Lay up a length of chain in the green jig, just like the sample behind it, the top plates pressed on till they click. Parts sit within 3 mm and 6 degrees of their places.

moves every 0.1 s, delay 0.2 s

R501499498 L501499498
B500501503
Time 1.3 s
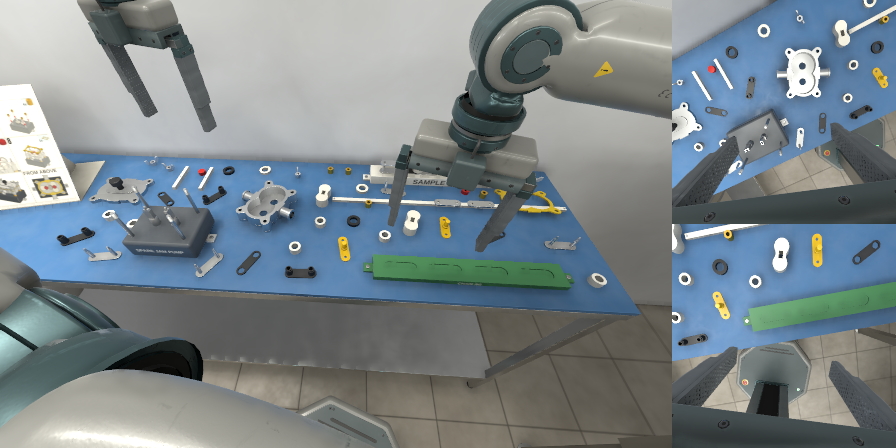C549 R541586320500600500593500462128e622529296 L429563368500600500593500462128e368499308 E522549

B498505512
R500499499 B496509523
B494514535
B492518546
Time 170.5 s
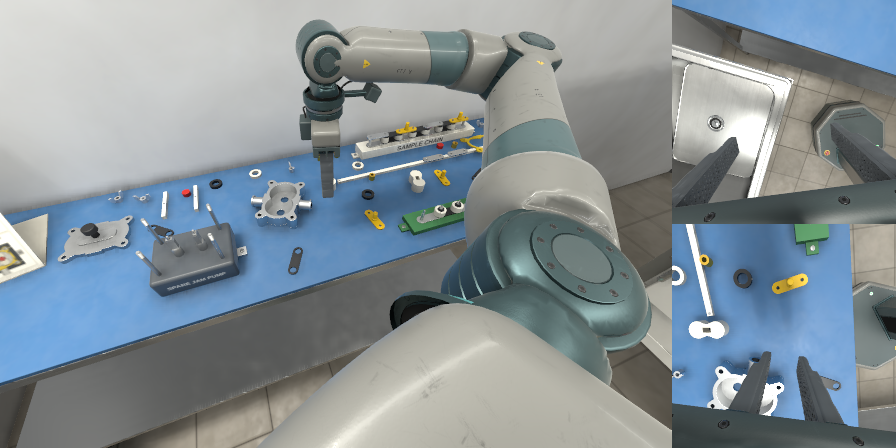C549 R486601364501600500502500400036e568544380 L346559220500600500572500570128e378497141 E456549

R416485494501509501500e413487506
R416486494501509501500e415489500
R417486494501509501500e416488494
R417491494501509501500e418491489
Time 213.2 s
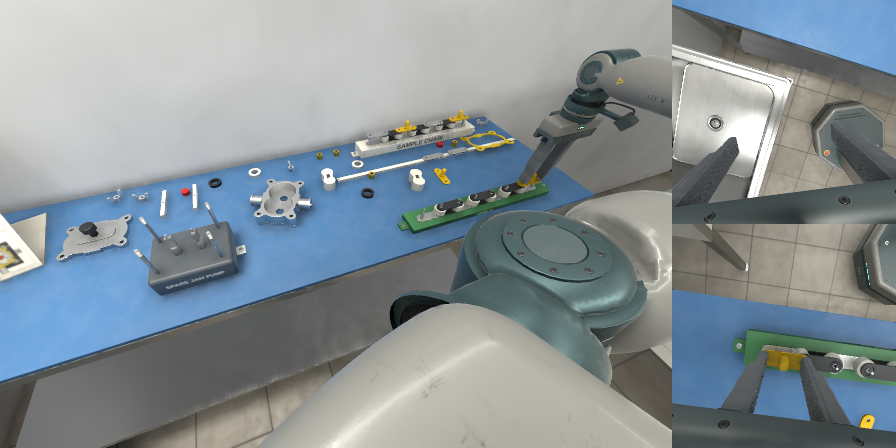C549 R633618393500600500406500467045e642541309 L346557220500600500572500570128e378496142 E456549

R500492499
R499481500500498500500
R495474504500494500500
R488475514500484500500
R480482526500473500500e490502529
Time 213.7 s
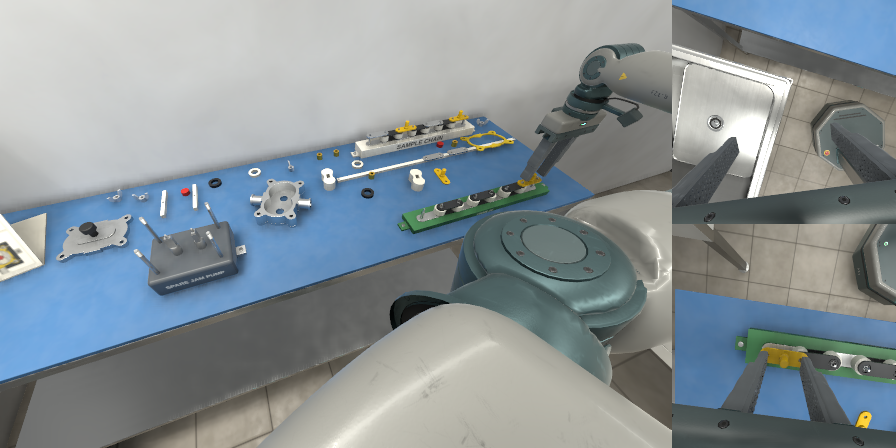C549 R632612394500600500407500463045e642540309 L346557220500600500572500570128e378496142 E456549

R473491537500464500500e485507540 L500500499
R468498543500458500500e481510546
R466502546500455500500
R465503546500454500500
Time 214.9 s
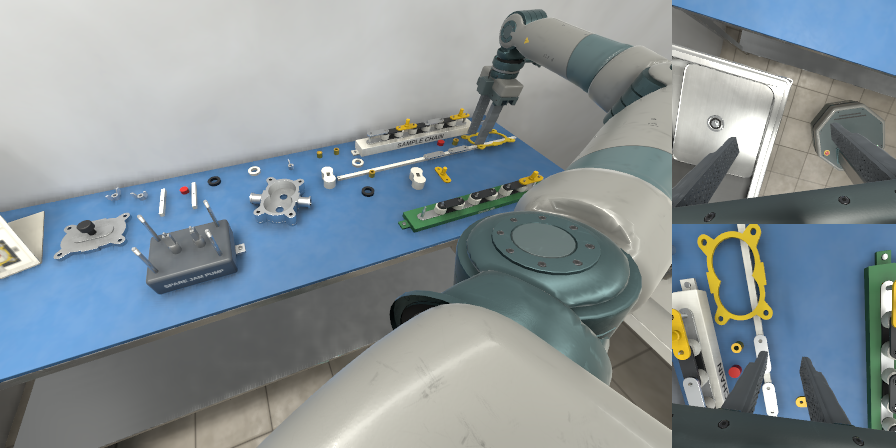C549 R601612435500600500521500402045e618547350 L346555220500600500572500570128e378495141 E456549

R493512509500490500500
R497509503
hold
hold
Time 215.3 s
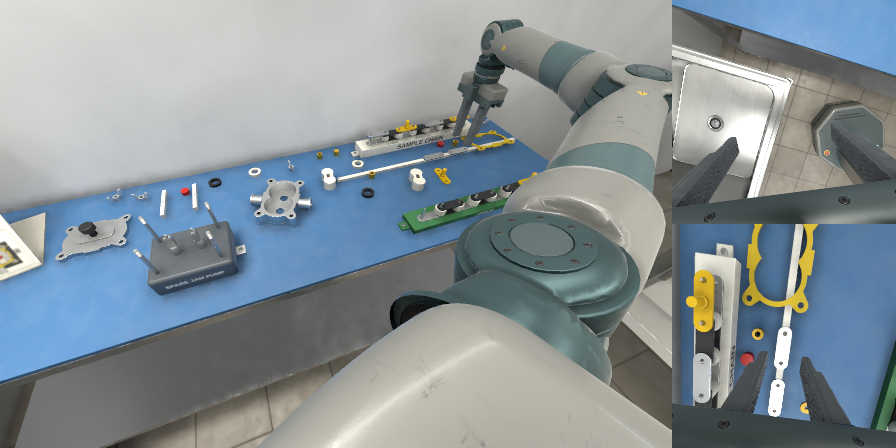C549 R599618438500600499533499406045e613550355 L346557220500600500572500570128e378496141 E456549

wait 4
R500498498
hold
hold
hold
R502502499501499500486
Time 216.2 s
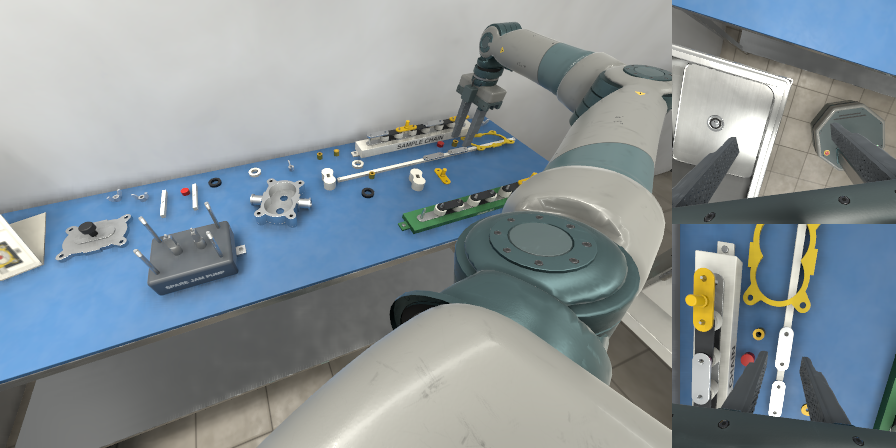C549 R599618439500600500533500406045e614550355 L346557220500600500572500570128e378496141 E456549

R504506500
R505513501
R505517501
R503519500
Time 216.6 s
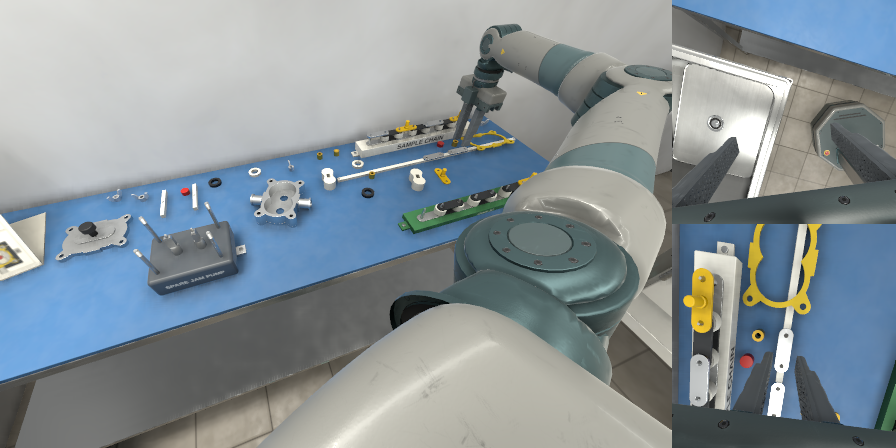C549 R600620439500600500534500406031e614550355 L346557220500600500572500570128e378496141 E456549

R501517500500500500500
R500513499
R500509499
hold
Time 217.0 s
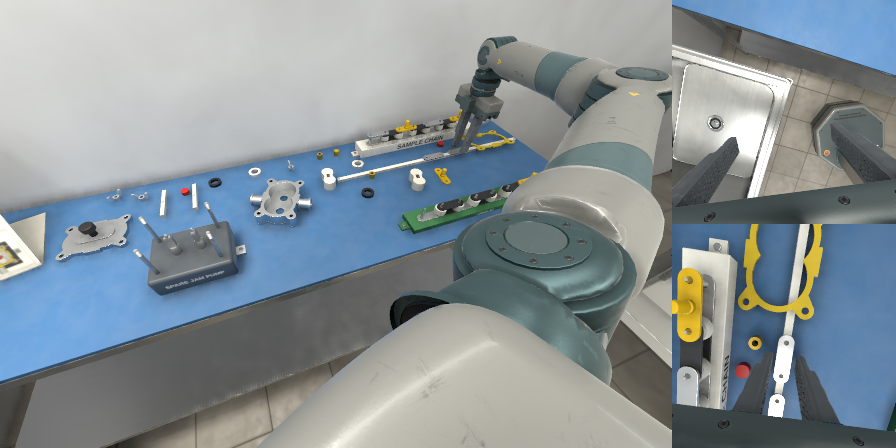C549 R600627439500600500534500406031e613551355 L346557220500600500572500570128e378496141 E456549

hold
hold
hold
R500498498500500500469
hold
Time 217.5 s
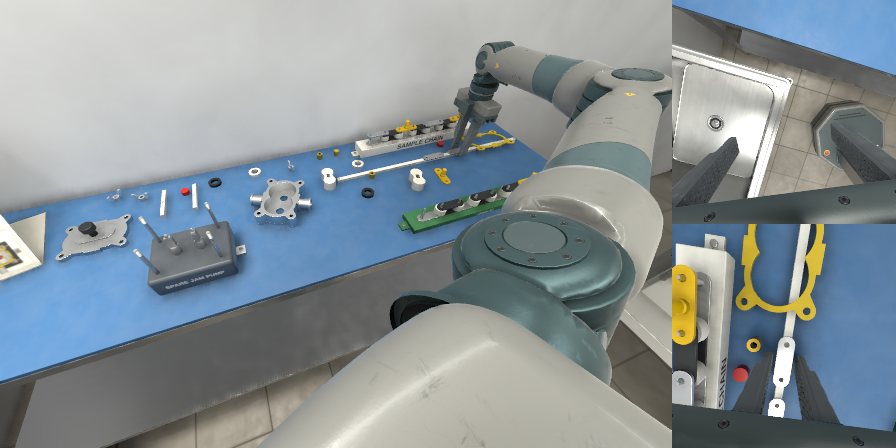C549 R600628439500600500534500406031e613551356 L346557220500600500572500570128e378496141 E456549

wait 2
R500499499
hold
R500497499
R500494499
R500485497
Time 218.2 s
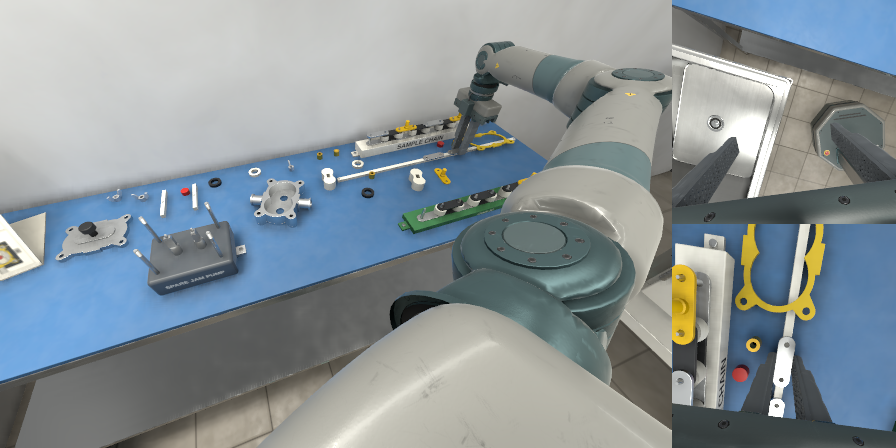C549 R600628439500600500534500406022e613551356 L346557220500600500572500570128e378496141 E456549

R501473494
R503464481
R506460462
R510465442e542485453
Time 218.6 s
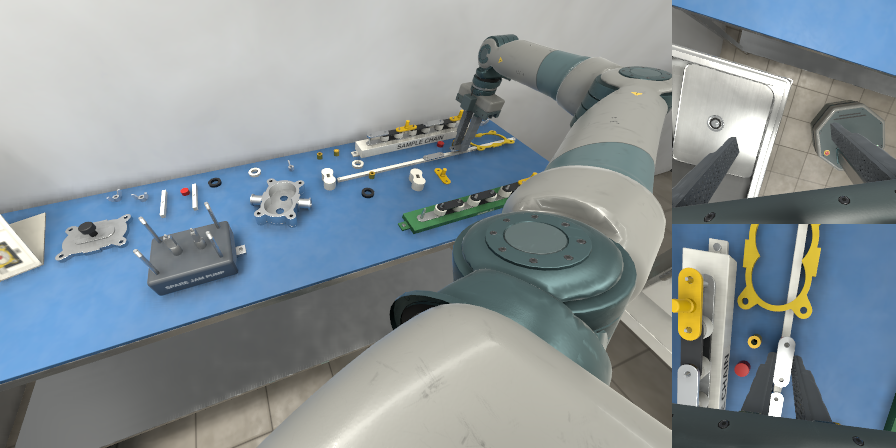C549 R600621437500600500534500406022e615549353 L346557220500600500572500570128e378496141 E456549

R512475426e548486439
R513487418
R513495414
R512499416
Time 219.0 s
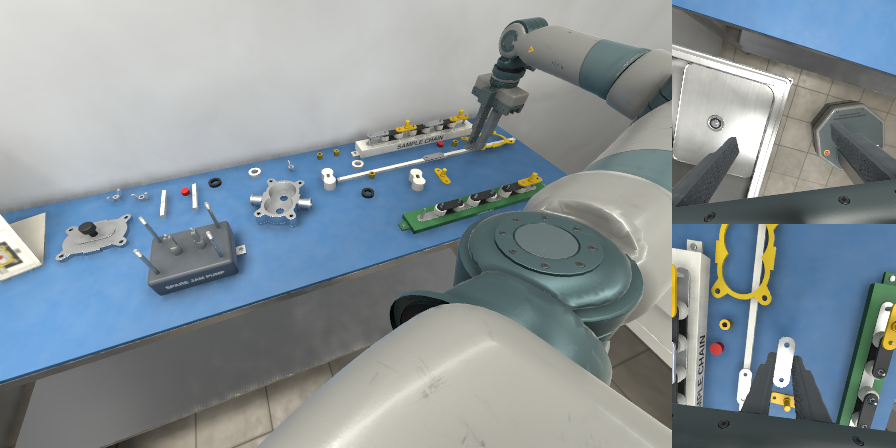C549 R604612417501600501534501406022e630544335 L346557220500600500572500570128e378496141 E456549

R511500421e529489433
R509502434e522494444
R507507452
R504510471
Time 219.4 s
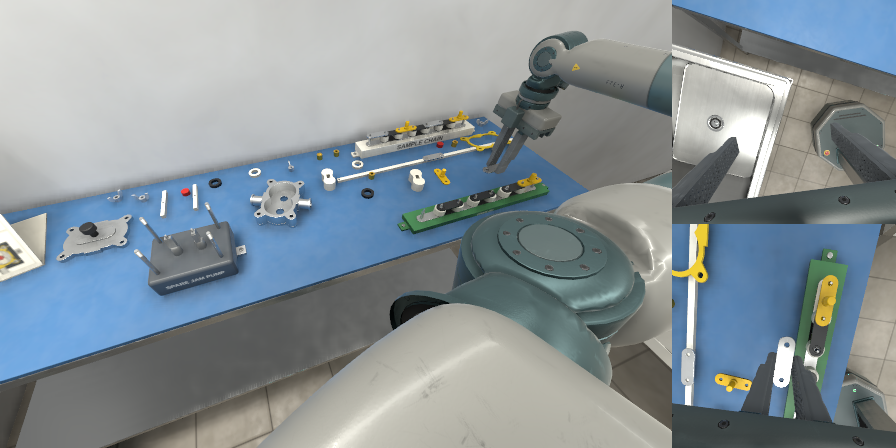C549 R608612389501600501534501406022e641539313 L346557220500600500572500570128e378496142 E456549

R502511486
R501508494
hold
hold
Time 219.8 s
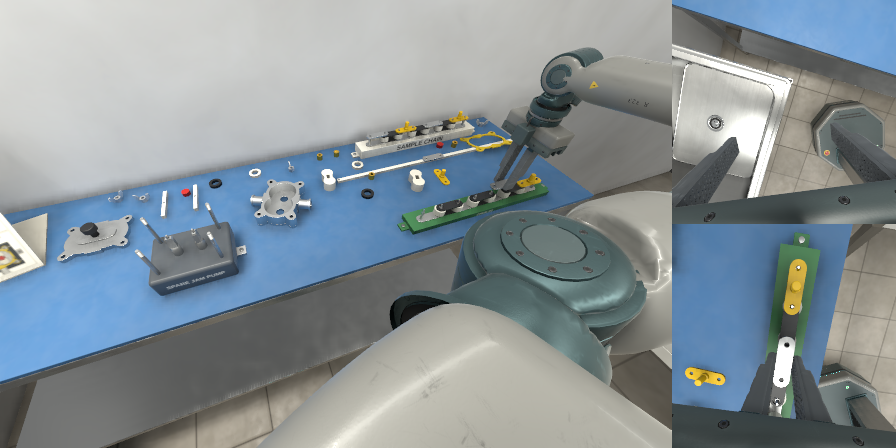C549 R609616384500600500534500406022e643540307 L346558220500600500572500570128e377496142 E456549

hold
hold
R500500500
R500502500
R500504500
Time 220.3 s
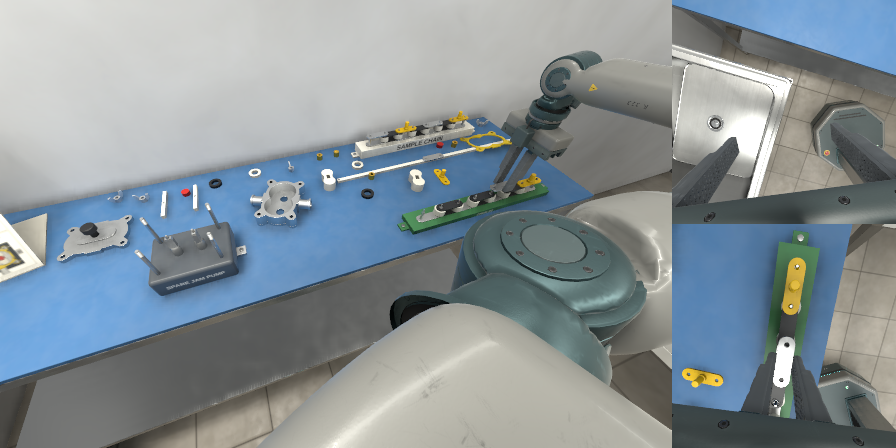C549 R609617384500600500534500406022e643540307 L346558220500600500572500570128e378496142 E456549

R500505499
R501505499
R501505499
R501505499
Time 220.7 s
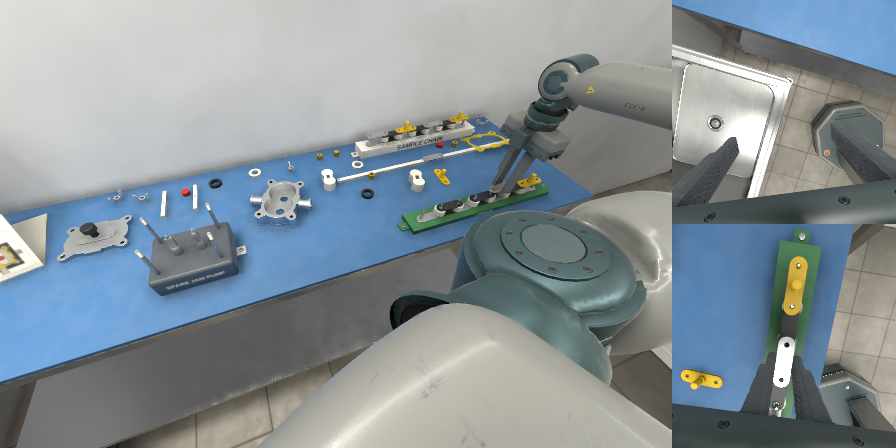C549 R609619384500600500534500406022e643540307 L346558220500600500572500570128e378496142 E456549

R500504499
hold
R500501499
hold
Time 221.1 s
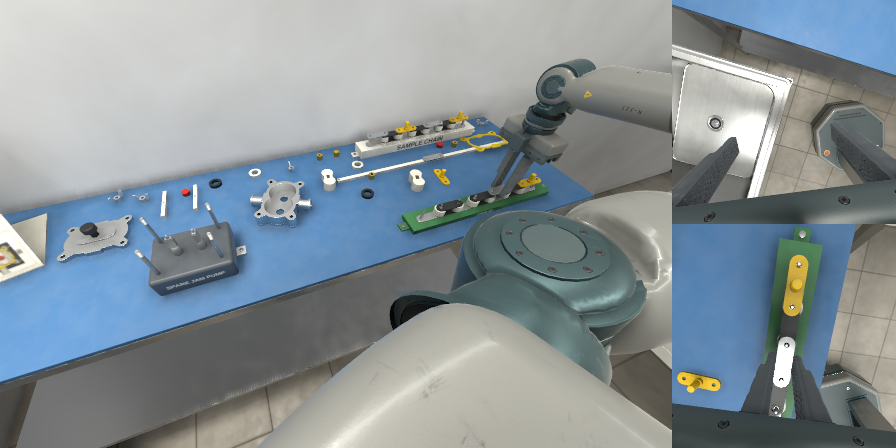C549 R609620384500600500534500406022e643540308 L346558220500600500572500570128e377496142 E456549

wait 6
R501501499
R501503499
R501505499
R501507499
R501508499
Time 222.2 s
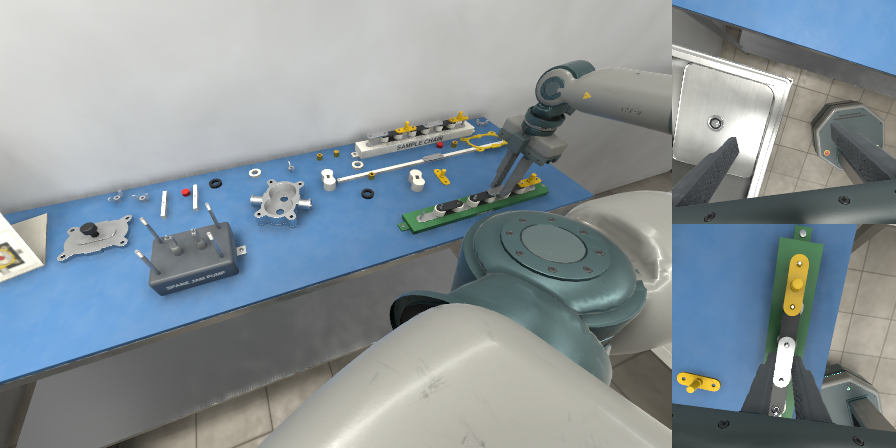C549 R609621385500600500534500406022e643540308 L346558220500600500572500570128e378496142 E456549

R501509499
R501510499
R501511499
R501512499
R501513499
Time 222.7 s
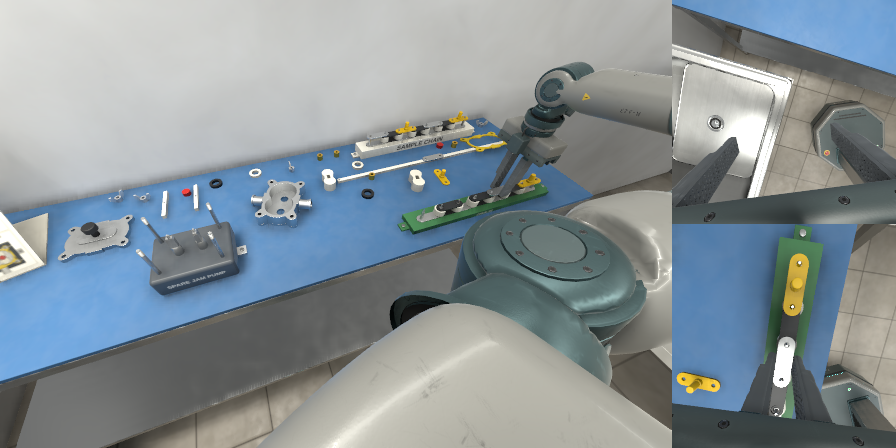C549 R609621385500600501534501406022e643540308 L346558221500600500572500570128e378496142 E456549

R501501500
hold
hold
hold
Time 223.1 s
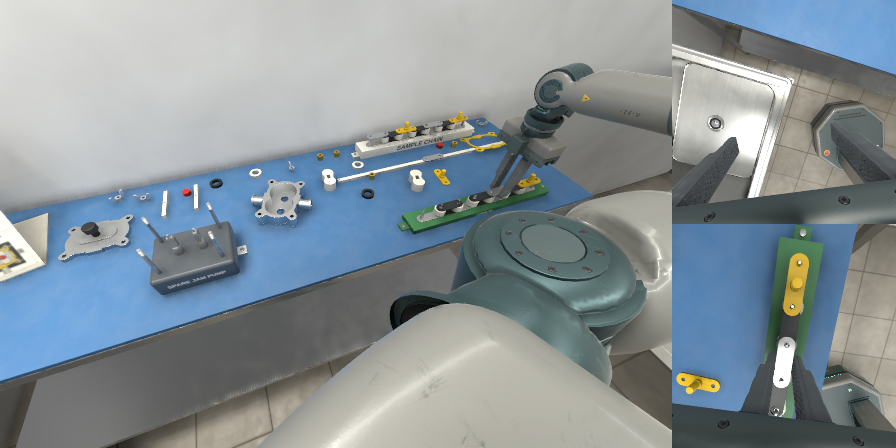C549 R609621385501600501534500406022e643540308 L346558221500600500572500570128e378496142 E456549

hold
hold
R501500499500500500515
hold
hold
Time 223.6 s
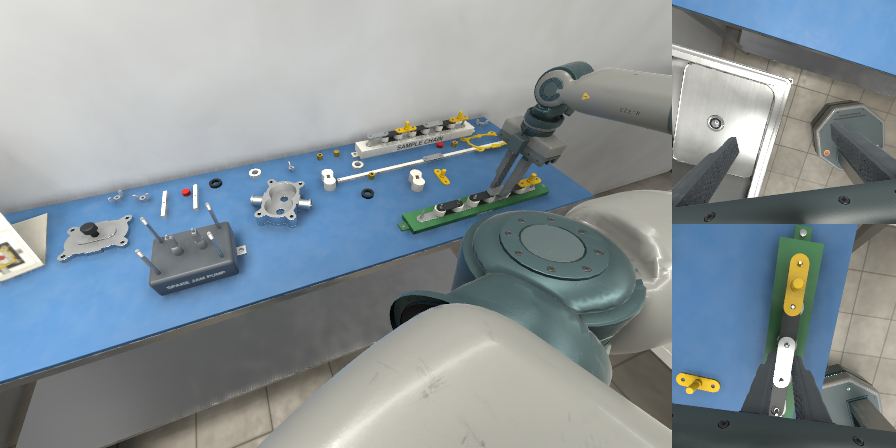C549 R609621385501600500534500406022e643540308 L346558220500600500572500570128e378496142 E456549

hold
hold
R500496498
R499491499
R497481501
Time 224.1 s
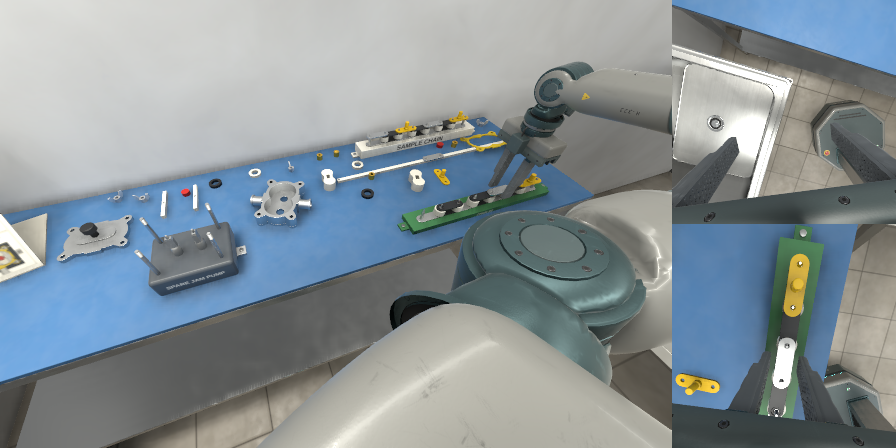C549 R609621384501600500534500406037e642540308 L346557220500600500572500570128e378496142 E456549

R492475507500501500500
R478476520500502500500
R464483533500504500500e485506543
R451491544500505500500e478510557
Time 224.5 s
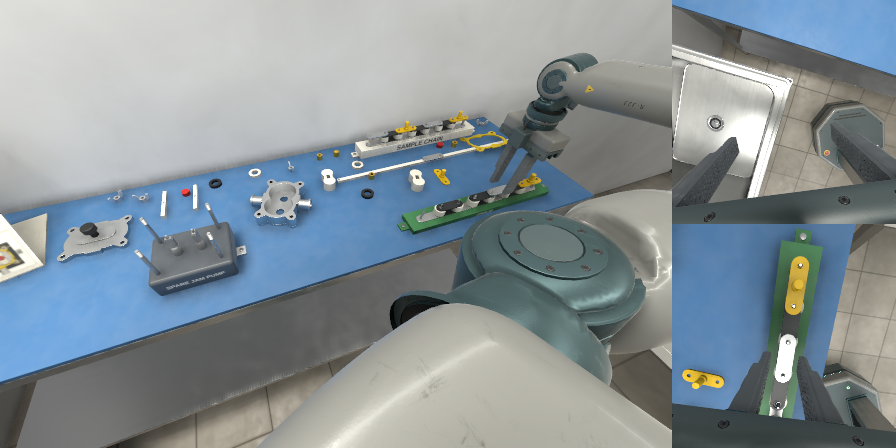C549 R606614387501600500533500405037e641539310 L346557220500600500572500570128e377496142 E456549

R446497548500506500500e473514561
R449503546500505500500
R456508540501504500500
R468512528501503500500
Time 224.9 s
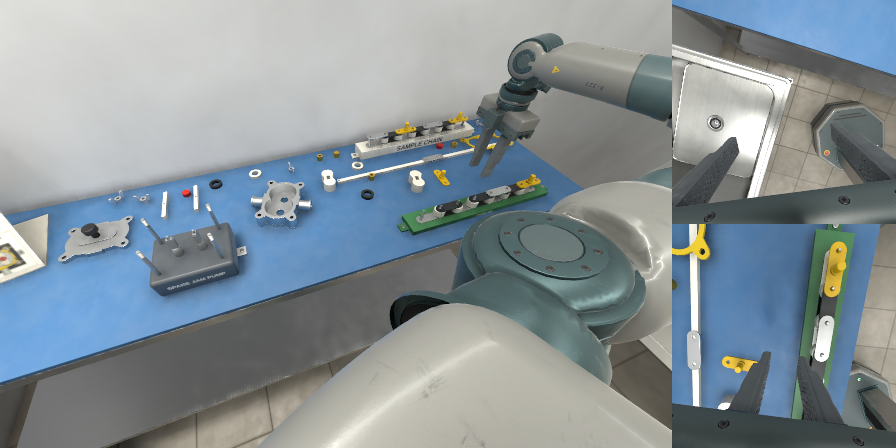C549 R590613402501600499527499404037e633543329 L346558220500600500572500570128e377496141 E456549

R479514518
R489513509
R495509504
hold
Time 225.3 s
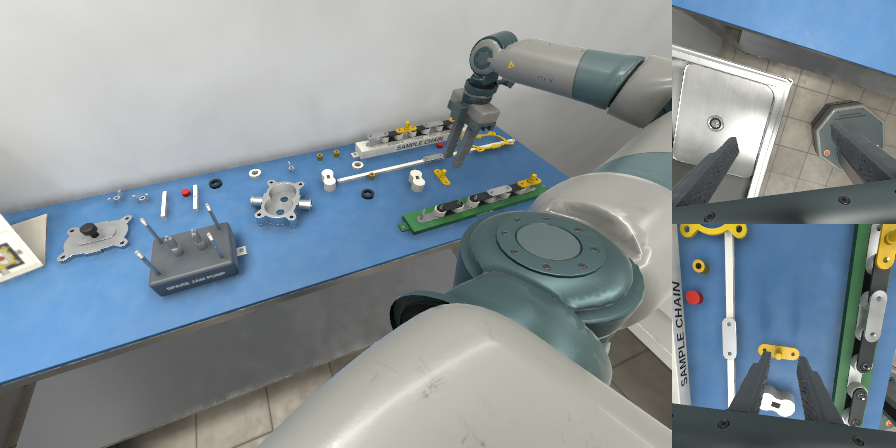C549 R581617410501600499524499403037e627545339 L346558220500600500572500570128e378496141 E456549

R500501499
hold
hold
R501503498500501500489
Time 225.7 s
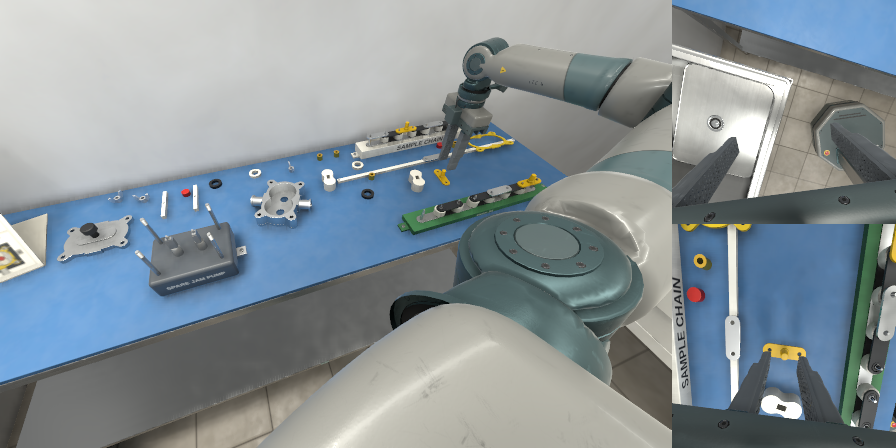C549 R581619410501600500524500403037e627545340 L346558220500600500572500570128e378496141 E456549

R501507498
R501513498
R500517498
R500519499
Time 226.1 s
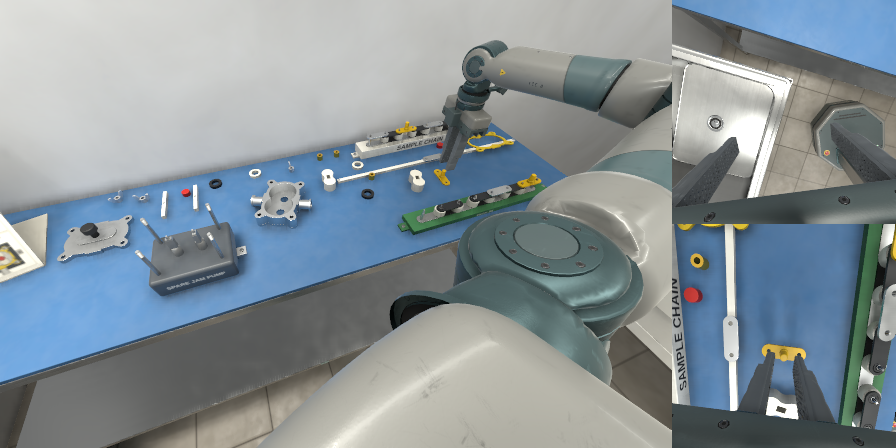C549 R581622410501600500523500403026e627545340 L346558220500600500572500570128e378496141 E456549

R500518499
R501514499
R500509499
hold
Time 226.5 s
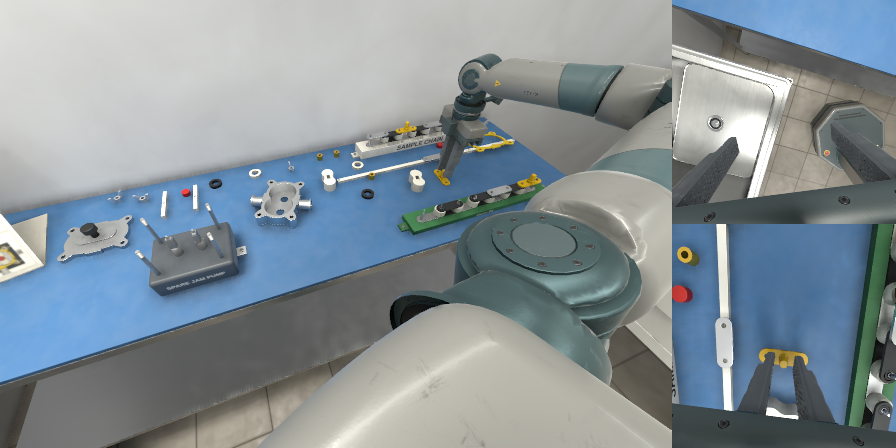C549 R581628410501600500523500403026e626545340 L346558220500600500572500570128e378496141 E456549

hold
hold
hold
R501499498500500500474
hold
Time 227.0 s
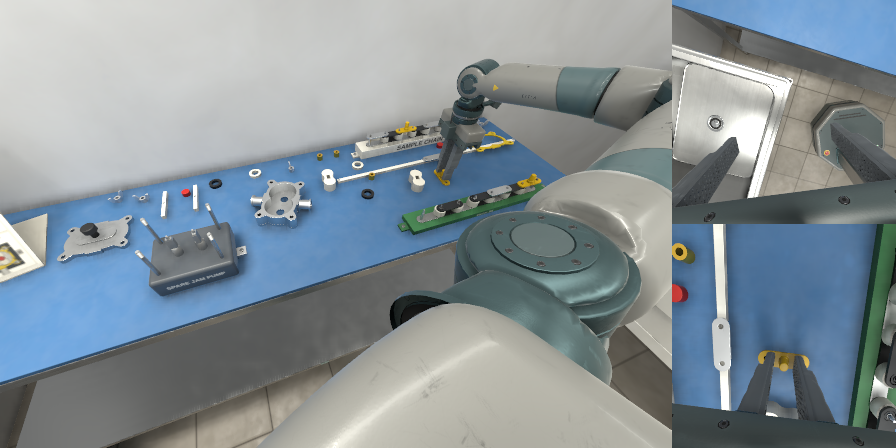C549 R581629410501600500523500403026e626545341 L346558220500600500572500570128e378496141 E456549

hold
R500499499
hold
hold
R500498499
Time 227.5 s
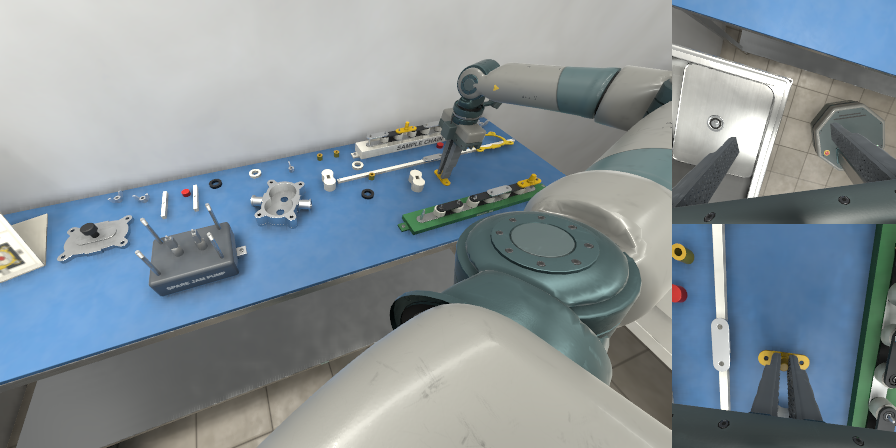C549 R581629410501600500523500403010e626545340 L346558220500600500572500570128e378496141 E456549

R500495499
R500487499
R500475498
R501467493500506500500e505500493
R502464486500516500500
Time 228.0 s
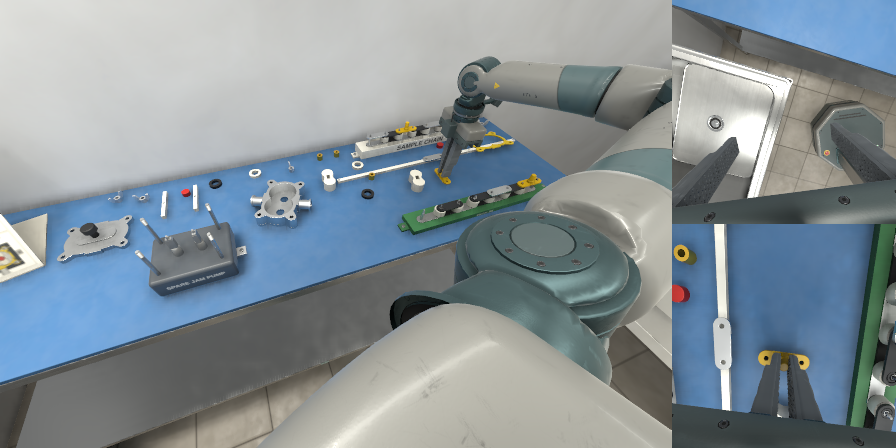C549 R581626410501600500523500403010e627545340 L346558220500600500572500570128e378496141 E456549

R503467477500528500500
R504471469500537500500
R505477465500542500500
R505484463500544501500e516494473
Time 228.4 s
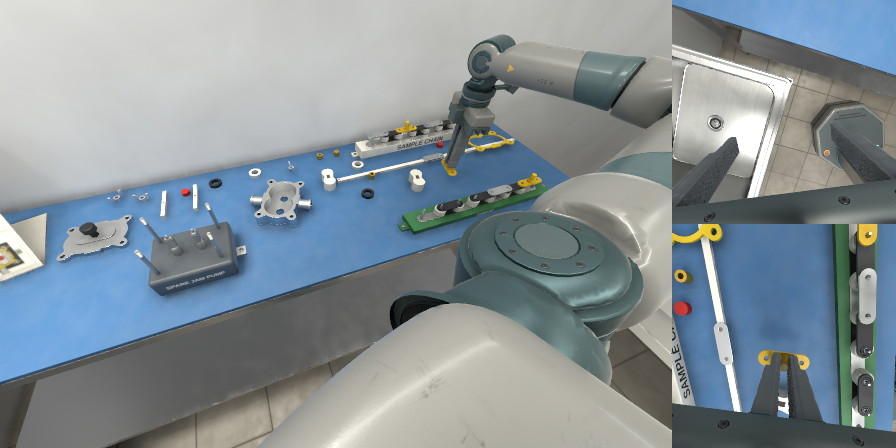C549 R581614404501600500498500400010e630543335 L346557220500600500572500570128e378496141 E456549

R505490462500545501500e515494472
R505495462500545501500e514495472
R505498462499545500500e513494473
R505498463499545500500e512493473
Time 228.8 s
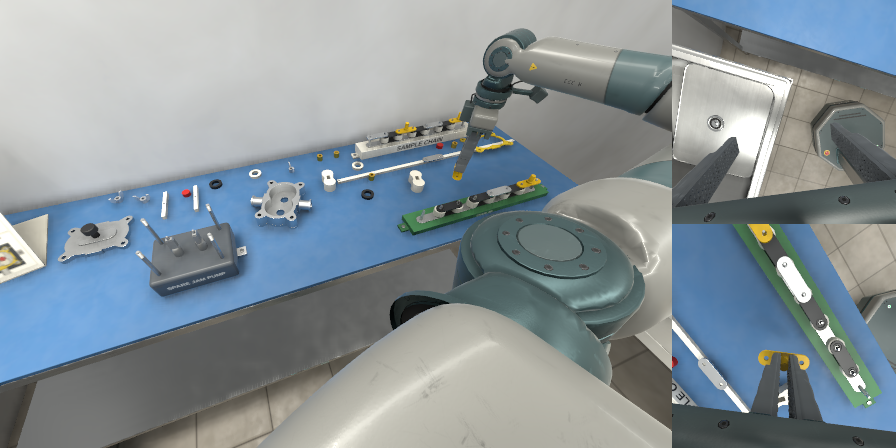C549 R583610391500600501443501418010e636540325 L346558220500600500572500570128e378496142 E456549

R504499465500543500500e511493474
R504500468500539500500
R503502474500532500500
R502506481500522501500
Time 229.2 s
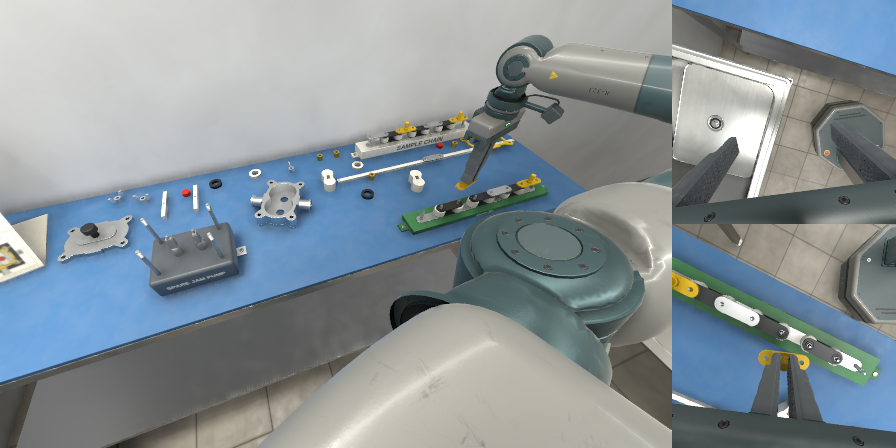C549 R584611381501600500414501449010e639539316 L346558220500600500572500570128e377496142 E456549

R502509488500513500500
R501509494500506500500
R501507497
hold
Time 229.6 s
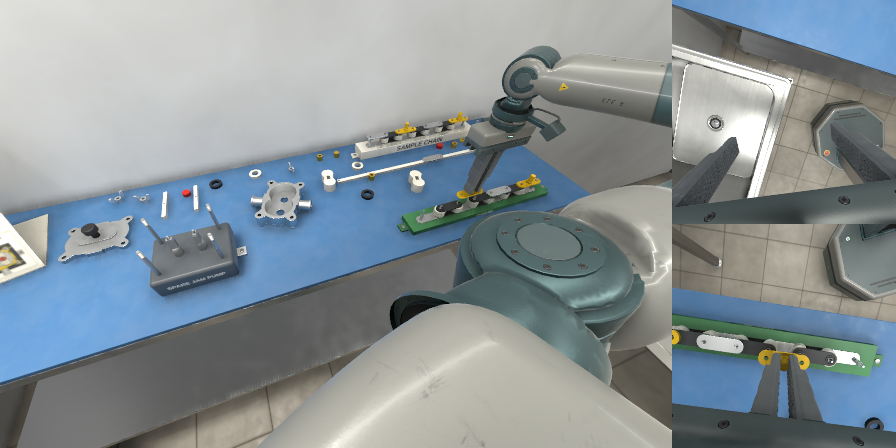C549 R585614376501600500405501468010e641538313 L346558220500600500572500570128e377496142 E456549

hold
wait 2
R500500500
R501502500
R501504499
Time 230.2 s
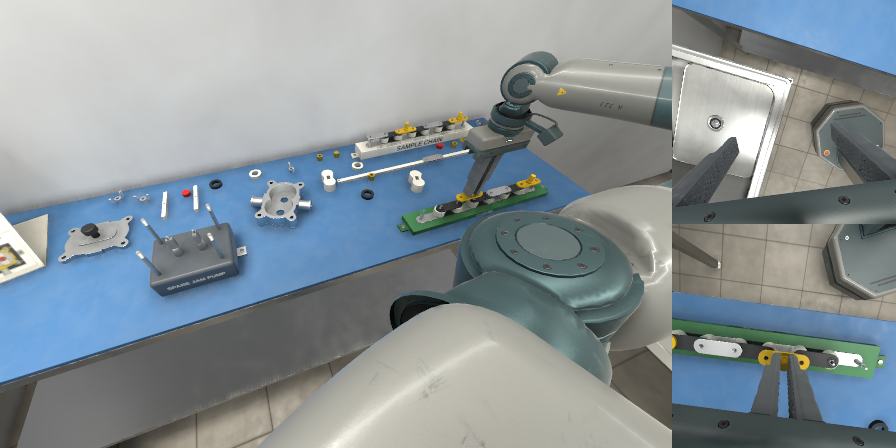C549 R585615376501600500405501468010e641538312 L346558220500600500572500570128e377496142 E456549

R501504499
R500504499
R500504499
R500504499
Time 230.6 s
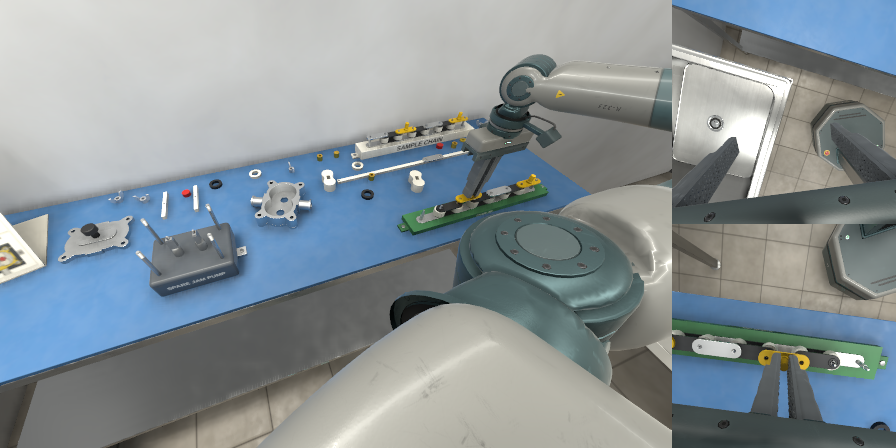C549 R585616376501600500405501468010e641538313 L346558220500600500572500570128e377496142 E456549

R501504499
R501504499
R501504499
hold
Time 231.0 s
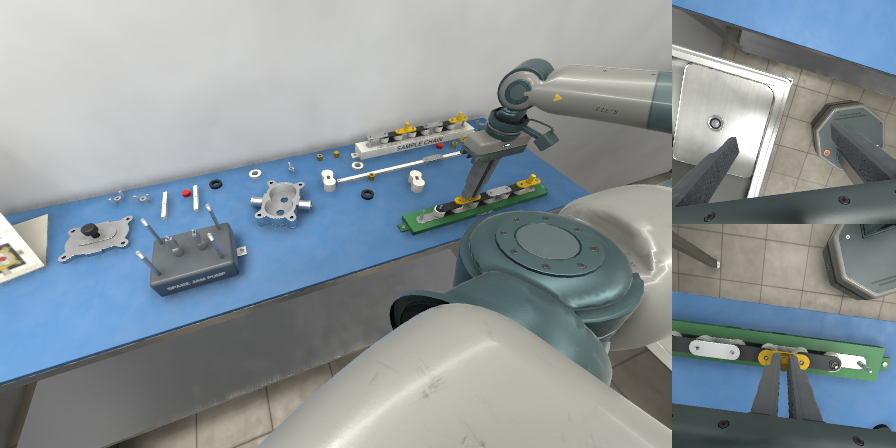C549 R585618376501600500405501468010e641538313 L346558220500600500572500570128e377496142 E456549

R500501499
hold
hold
R500500499
R501502499
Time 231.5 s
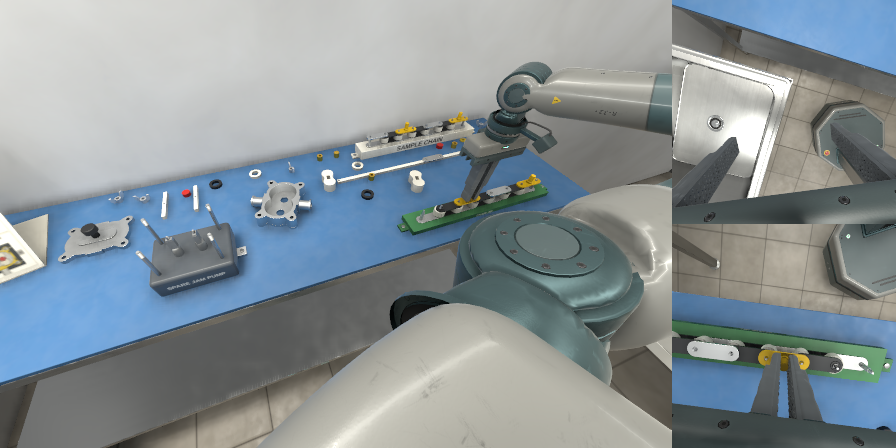C549 R585619376501600500405501468010e641538313 L346558220500600500572500570128e377496142 E456549

R501504499
R501506499
R501508499
R501509499e500505501
R501509499
R501510499
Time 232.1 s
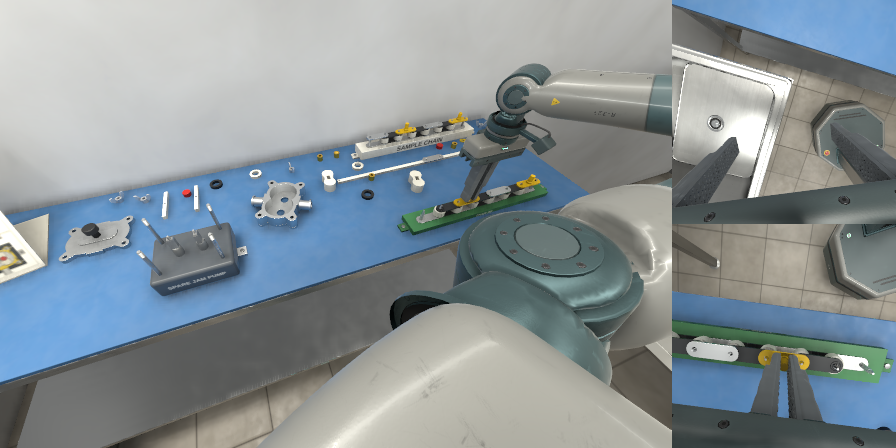C549 R585619376501600501405501468010e641538314 L346558221500600500572500570128e378496142 E456549

R501512499
R501501501
R501500500 L502499501
hold
hold
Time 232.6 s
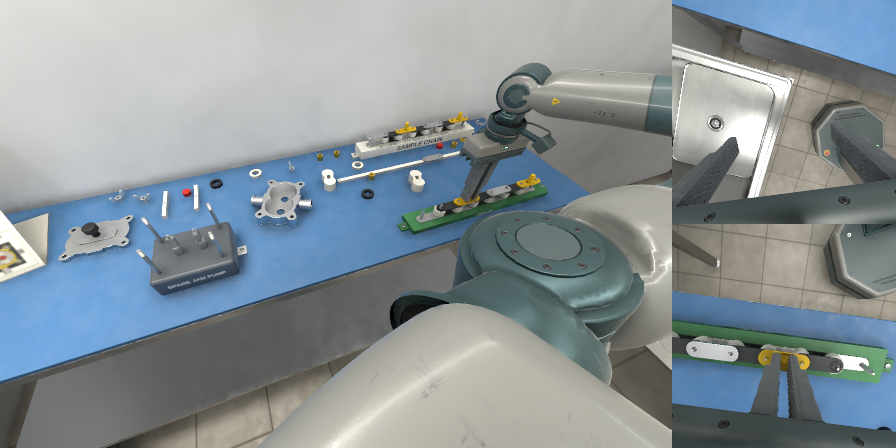C549 R585619376501600500405501468010e641538314 L346558220500600500572500570128e378496142 E456549

hold
hold
R501501499500500500527
hold
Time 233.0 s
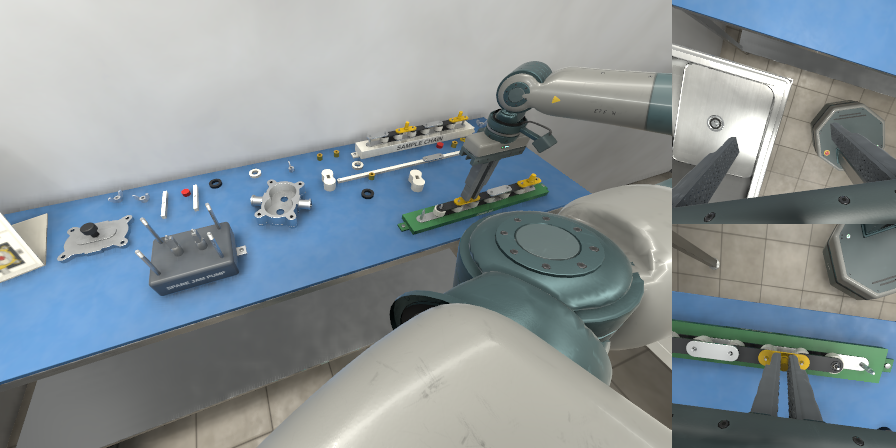C549 R585619376501600500405501468010e641538313 L346558220500600500572500570128e378496142 E456549

R500500499
hold
hold
R500497499
R500494499
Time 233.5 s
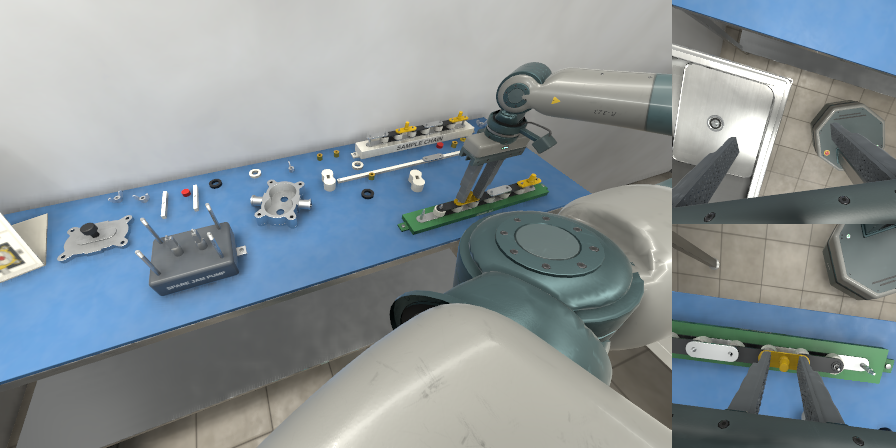C549 R585619376501600500405501468037e640538313 L346558220500600500572500570128e378496142 E456549

R500485500500499500500
R500475502500497500500
R499473512500489500500
R498477525500479500500
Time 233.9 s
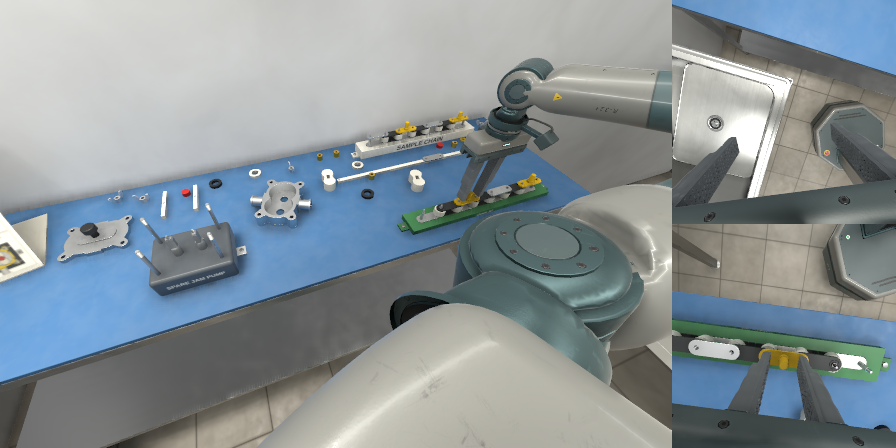C549 R585615376501600500406501467037e640537313 L346558220500600500572500570128e378496142 E456549

R496487539500468500500e488509532
R494495549500460500500e484512540
R494500554500456500500e480514544
R494503556500454500500
